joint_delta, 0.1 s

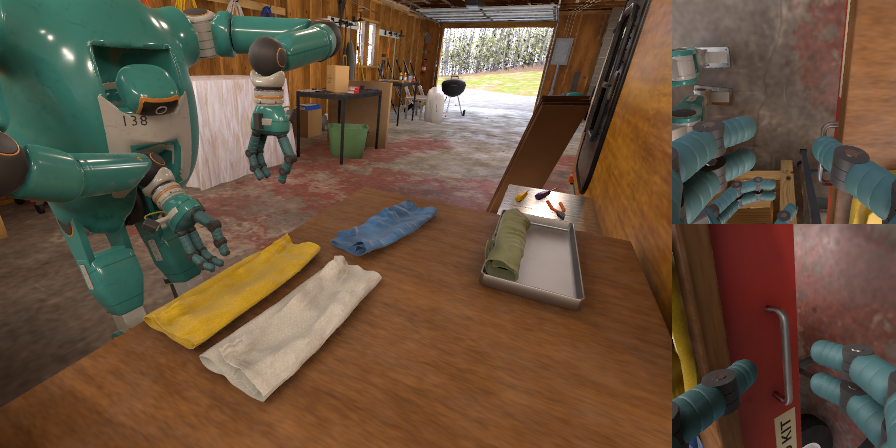R joints 61 31 -101 121 -4 -99 -67, 370 -56 775, 78 2 -62, -62 -2 -78, 34, tips 0 -26 145, 12 25 147, -12 25 146. L joints 87 53 -79 118 -94 81 83, 374 110 907, 0 0 -100, 100 -1 0, 36, tips 0 27 145, 12 -26 147, -12 -26 147. Torso joints 481. Base. Camera 895 -473 1138, -47 78 -41, 85 53 3

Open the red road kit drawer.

R479447461413407499529501t500500500i500499500m500501501 L500500500500500500500501t500500500i500500500m500500500 B500500500
